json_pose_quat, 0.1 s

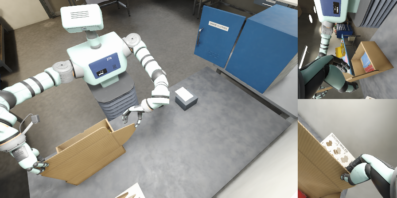R 550 -409 397, 0 0 -100, 100 0 0, 0, tips 13 33 104, 18 42 106, 5 43 105. L 523 -63 288, 28 -61 -74, 86 51 -9, 41, tips 13 -14 104, 18 -67 106, 3 -67 105. Base. Camera 884 -138 925, -54 28 -79, 54 84 -7
{"right": {"position": [0.550, -0.409, 0.397], "rotation": [0.001, 0.706, 0.708, 0.001], "gripper": 0.000, "thumb": [0.013, 0.033, 0.104], "index": [0.018, 0.042, 0.106], "middle": [0.005, 0.043, 0.105]}, "left": {"position": [0.523, -0.063, 0.288], "rotation": [0.291, 0.449, 0.817, -0.215], "gripper": 0.041, "thumb": [0.013, -0.014, 0.104], "index": [0.018, -0.067, 0.106], "middle": [0.003, -0.067, 0.105]}, "base": [0.000, 0.000, 0.000]}

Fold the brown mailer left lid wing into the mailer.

{"right": {"thumb": [0.018, 0.060, 0.090], "index": [0.015, 0.022, 0.095], "middle": [0.004, 0.033, 0.099]}, "left": {"position": [0.528, -0.070, 0.279], "rotation": [0.292, 0.448, 0.817, -0.214], "gripper": 0.035, "thumb": [0.013, -0.015, 0.104], "index": [0.018, -0.065, 0.106], "middle": [0.003, -0.065, 0.105]}}
